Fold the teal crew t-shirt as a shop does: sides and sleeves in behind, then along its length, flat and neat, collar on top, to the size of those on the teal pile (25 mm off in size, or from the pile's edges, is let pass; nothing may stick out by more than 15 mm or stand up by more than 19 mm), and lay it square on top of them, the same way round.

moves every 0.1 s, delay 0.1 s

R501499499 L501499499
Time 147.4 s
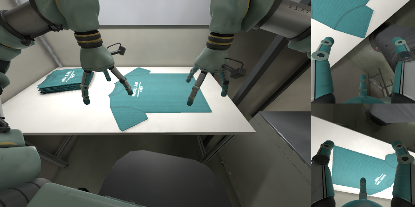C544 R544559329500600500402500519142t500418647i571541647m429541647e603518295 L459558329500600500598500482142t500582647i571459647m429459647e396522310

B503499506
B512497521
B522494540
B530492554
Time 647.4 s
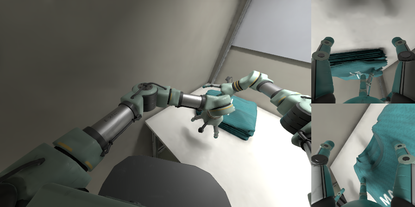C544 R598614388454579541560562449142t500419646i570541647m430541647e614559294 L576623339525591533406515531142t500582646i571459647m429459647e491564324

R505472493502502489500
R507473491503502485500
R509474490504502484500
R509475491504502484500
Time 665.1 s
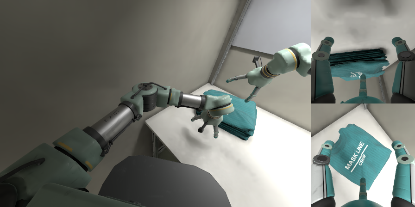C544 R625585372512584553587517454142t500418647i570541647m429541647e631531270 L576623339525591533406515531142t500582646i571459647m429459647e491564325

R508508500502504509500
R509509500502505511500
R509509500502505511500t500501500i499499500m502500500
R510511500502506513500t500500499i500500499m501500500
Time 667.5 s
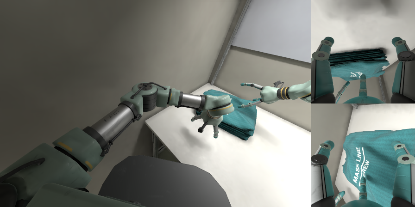C544 R644607375471570566528572436142t500418646i570540647m430540647e635558270 L576623339525591533406515531142t500582646i571459647m429459647e491564325

hold
hold
hold
hold
R498497498
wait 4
R498500499
R498503498500500501500
R498505498
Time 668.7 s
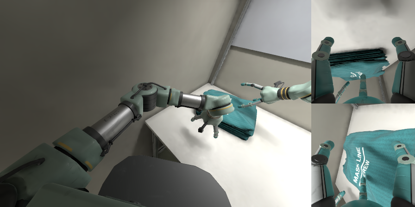C544 R644607375471569566528572436142t500418646i570540647m430540647e635559270 L576623339525591533406515531142t500582646i571459647m429459647e491564325

R498506498
R499506498
R499506498
R499505498
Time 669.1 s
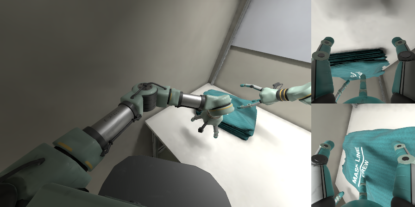C544 R644610375471569566528572436142t500418646i570540647m430540647e634560271 L576623339525591533406515531142t500582646i571459647m429459647e491564325

R498505498
R498505498
R498506498
R498506498
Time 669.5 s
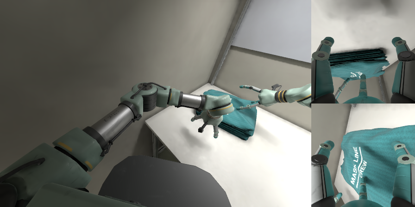C544 R645612375471569566528572436142t500418646i570540647m430540647e634562271 L576623339525591533406515531142t500582646i571459647m429459647e491564325

R498506498
R498505498
R499505498
R499505498
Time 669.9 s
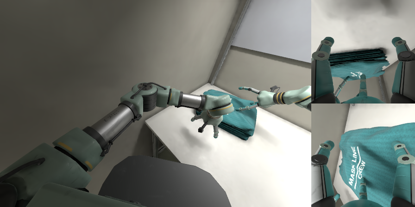C544 R645615375471569566528572436142t500418646i570540647m430540647e634563271 L576623339525591533406515531142t500582646i571459647m429459647e491564325

R499506498
R498506498
R498506498
R498505498
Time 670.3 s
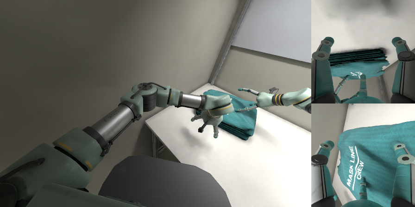C544 R645618375471569566528572436142t500418646i570540647m430540647e633564271 L576623339525591533406515531142t500582646i571459647m429459647e491564325

R498505498
R498506498
R498506498
hold
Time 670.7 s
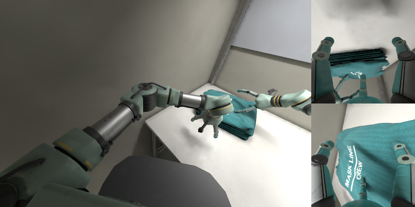C544 R645620375471569566527572436142t500418646i570540647m430540647e633566272 L576623339525591533406515531142t500582646i571459647m429459647e491564325

hold
Ri501501500
hold
Rm501501499
Ri500502499
hold
